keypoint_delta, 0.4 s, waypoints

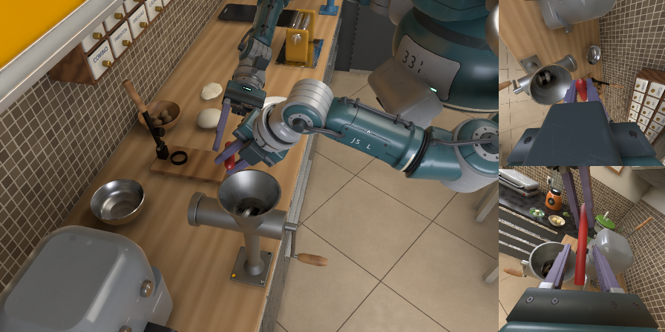R -60 531 573, -23 34 -91, -94 -33 11, 43. L -63 507 508, -55 77 33, -70 -64 31, 17. Camera 913, -3 71 70, 100 5 0

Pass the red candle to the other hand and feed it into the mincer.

R501498505507503500494498502 L500500500511509495489489505
